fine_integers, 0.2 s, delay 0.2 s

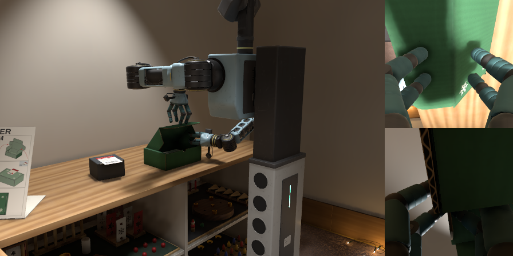R 460 -108 873, 98 18 -1, -18 98 5, 0, tips 18 -12 129, 19 2 129, -19 5 130, -19 -8 130. L 440 -11 971, 4 0 -100, 100 0 4, 49, tips 19 33 131, 19 -32 131, -19 -31 130, -19 33 131. Base. Camera -744 1054 1230, 70 -69 -18, -70 -72 0
45961,-10792,87299,-1020,15769,1795,0,1848,-1168,12859,1857,247,12856,-1857,522,12996,-1857,-800,13029,43980,-1070,97145,22026,21973,521,4892,1864,3296,13082,1857,-3216,13069,-1857,-3128,13044,-1857,3325,13116,0,0,0

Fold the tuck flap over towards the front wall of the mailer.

46042,-10860,87409,-1083,15800,1709,0,1844,-612,12639,1857,-1764,11497,-1857,-1401,11845,-1857,1559,11663,43643,-942,95077,19424,19428,4994,5062,1864,3341,13046,1857,-3395,13178,-1857,-3462,13145,-1857,3346,13079,18,-18,3
